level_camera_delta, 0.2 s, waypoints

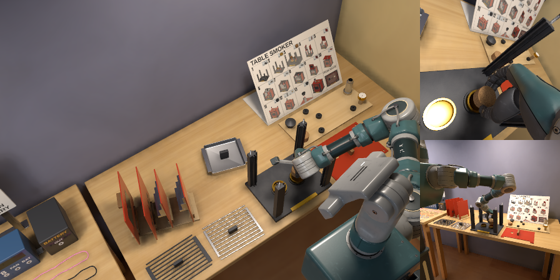R 212 1391 856, -1 100 1, 19 0 98, 38, tips 15 20 124, 24 74 126, 6 73 125, -10 43 56, -22 42 51. Base. Camera 1477, -7 81 59, 100 9 0

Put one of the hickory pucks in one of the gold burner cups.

R500505499500500500485t501521495i499489498m500489497r500500500l500500500 B500500500
